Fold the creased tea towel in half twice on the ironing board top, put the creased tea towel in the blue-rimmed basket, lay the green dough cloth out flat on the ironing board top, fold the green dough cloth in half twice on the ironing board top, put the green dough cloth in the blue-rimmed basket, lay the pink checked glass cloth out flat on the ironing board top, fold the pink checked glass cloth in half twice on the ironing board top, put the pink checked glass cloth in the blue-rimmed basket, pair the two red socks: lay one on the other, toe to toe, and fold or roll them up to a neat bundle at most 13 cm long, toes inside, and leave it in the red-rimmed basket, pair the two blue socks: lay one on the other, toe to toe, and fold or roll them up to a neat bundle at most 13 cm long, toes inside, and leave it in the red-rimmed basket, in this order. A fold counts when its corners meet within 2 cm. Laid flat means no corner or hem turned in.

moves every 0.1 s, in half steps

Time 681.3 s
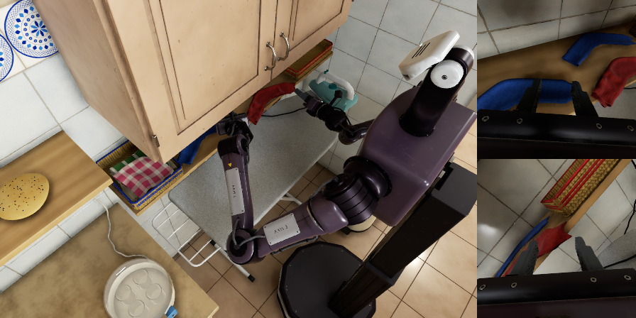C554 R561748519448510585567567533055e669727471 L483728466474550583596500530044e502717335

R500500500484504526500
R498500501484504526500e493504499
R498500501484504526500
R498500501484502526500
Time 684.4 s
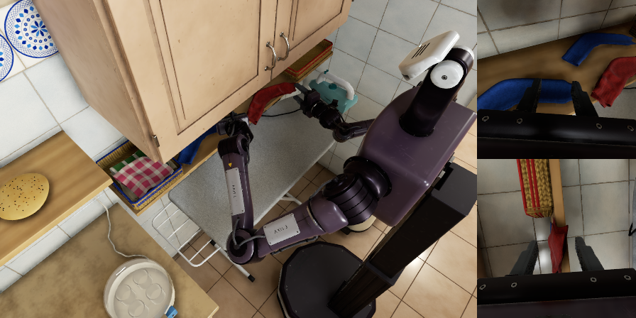C554 R556750524448511585506599491055e666732467 L483728466474550583596500530044e502717335

R492502515
R492500515
R492498515
R491496513501500502496
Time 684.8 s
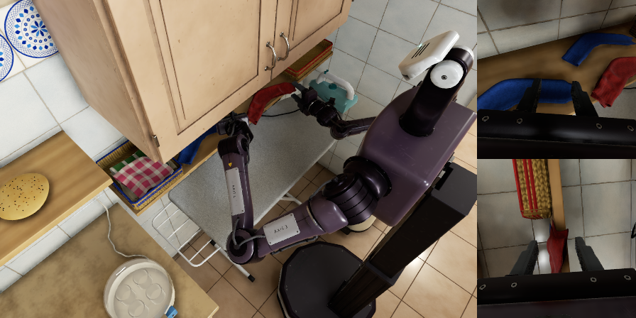C554 R554751527448511585506599491055e664732468 L483728467474550583596500530044e502717335

R495494507
R498492501500500500488
R502484499
R501480497500500500484e499492512
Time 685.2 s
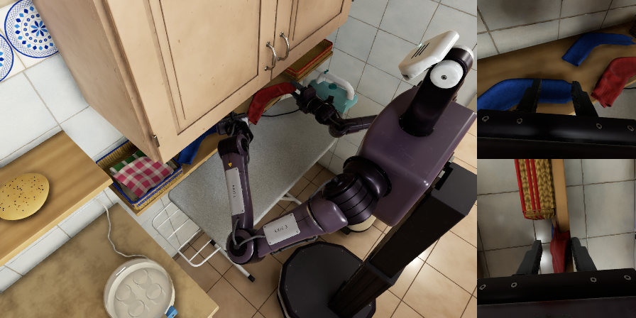C554 R553749529448510585505599491043e664732468 L483728467474550583596500530044e502717335

R501482497
R502484499
hold
hold
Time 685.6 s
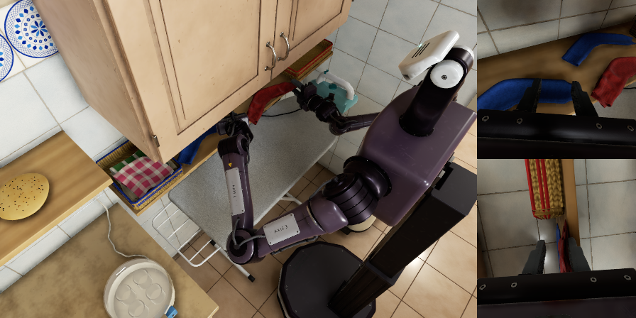C554 R553746529448510585505599491032e664731470 L483728467474550583596500530044e502717335

hold
R503498496
R503498496500500500495
hold
hold
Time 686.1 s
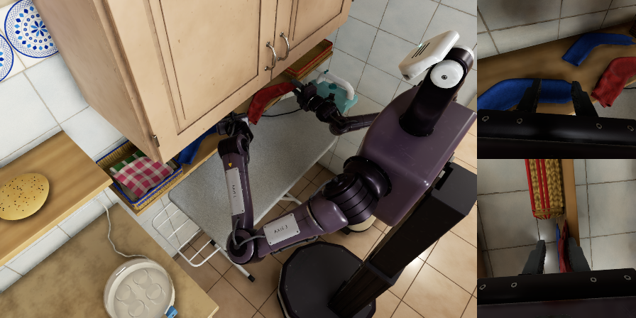C554 R553746528448510585505599491032e664731470 L483728466474550583596500530044e502717335

hold
R502500499500500500495
hold
R501502497500500500495
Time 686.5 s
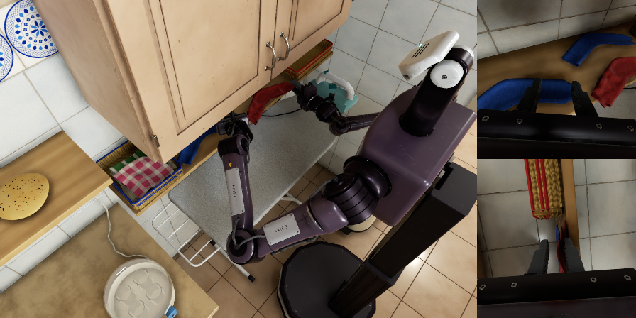C554 R553746529448511585506599491022e664731470 L483728467474550583596500530044e502717335

R501504497
R503504496500500500495
R503504496
R501504497500500500497
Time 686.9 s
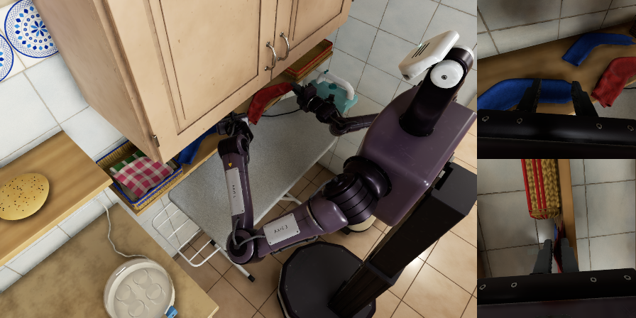C554 R553748528448511585506599491012e664731469 L483728467474550583596500530044e502717335

R502504499
R502502499501500502491
R504504498
R503504496500500500500
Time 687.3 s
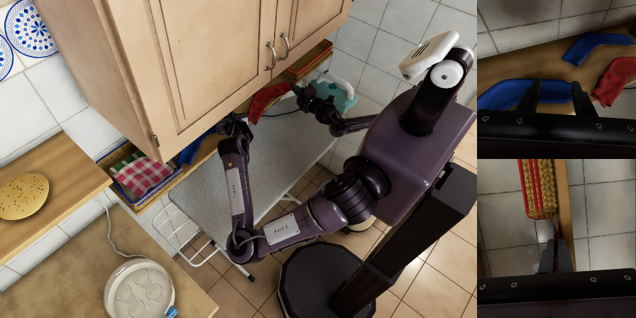C554 R553749528448510585505599491003e664732469 L483728467474550583596500530044e502717335

R503502496
R502502499
R502502499
hold
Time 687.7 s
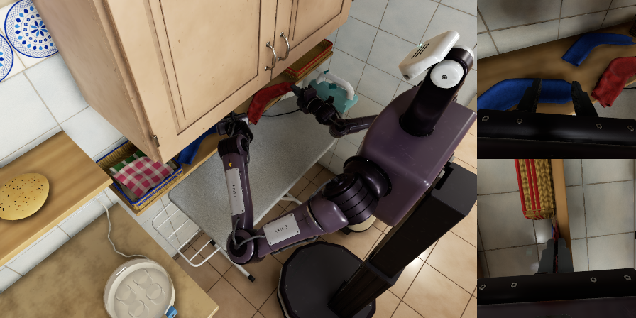C554 R553750528448510585505599491003e664732469 L483728467474550583596500530044e502717335

hold
R501494497503500496500
R503490496506498490500
R503486496507498487500
R501484497509498487500
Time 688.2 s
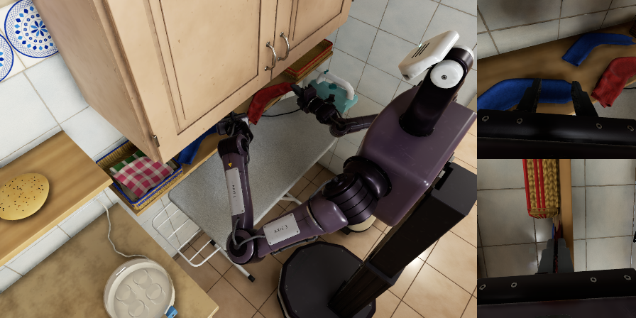C554 R553748528448510585511599495003e664731470 L483728467474550583596500530044e502717335

R500484496512498483500
R500484496513498478500
R499484494514498475500
R497484495516496474500
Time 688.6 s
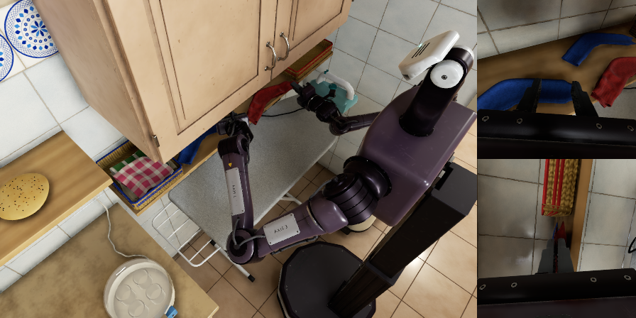C554 R553745527449511585527596504003e664730471 L483728467474550583596500530044e502717335

R495486496516496474500e492492515
R494488496516496474500e488494515
R493488495518496473500e488498511
R492488493518496473500e487498509
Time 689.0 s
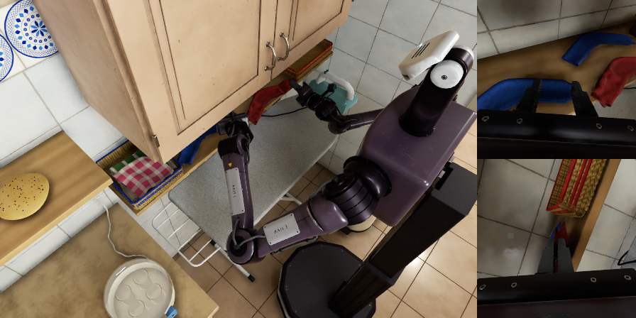C554 R551742527448510585546587518003e662729474 L483728467474550583596500530044e502717335

R492488493516496474500
R492484493516498474500
R490484489518496473500
R487484488518496473500
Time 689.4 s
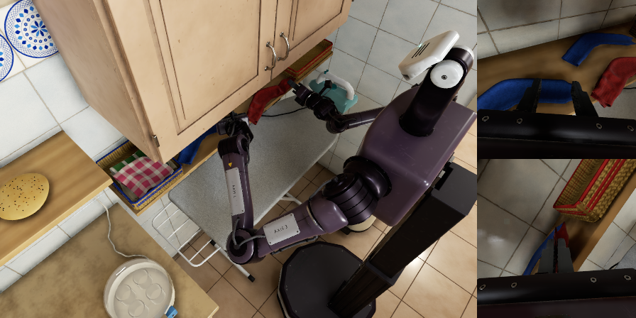C554 R549739525448510585562573530003e660728475 L483728467474550583596500530044e502717335

R488486490516496474500
R488486490516496474500
R487486488518496473500
R487486488518498473500
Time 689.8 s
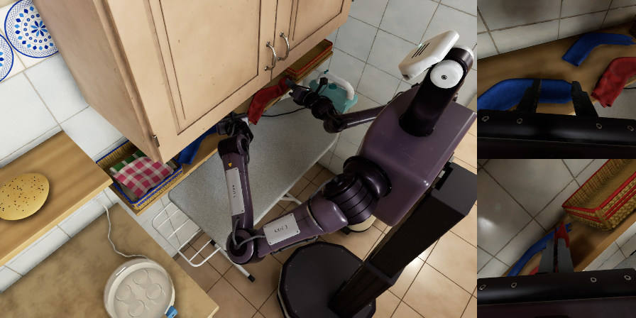C554 R546737523447510584574554540003e657729476 L483728467474550583596500530044e502717335

R485488488516498474500e476500510
R485490488516496474500
R485488488518496473500
R485490488518496473500
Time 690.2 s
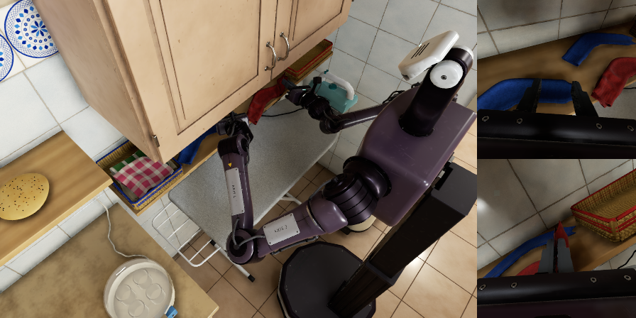C554 R542734521447510584582532547003e652729478 L483728467474550583595500530044e502717335

R485490488518496473500
R484490486516496474500
R484492486516496474500
R485494488516496474500
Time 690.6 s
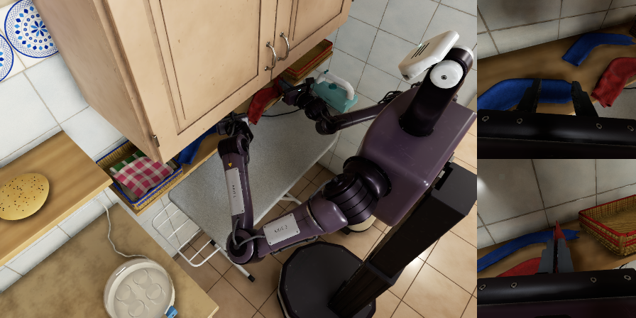C554 R538733518447510584585508553003e648729478 L483728466474550583596500530044e502717335

R492496493510498484500
hold
hold
R504498498
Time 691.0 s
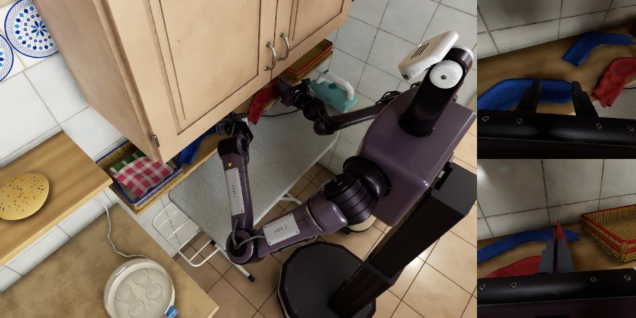C554 R537732518447511584584500554003e646730478 L483728466474550583596500530044e502717335

hold
hold
hold
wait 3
R495498494508498489500
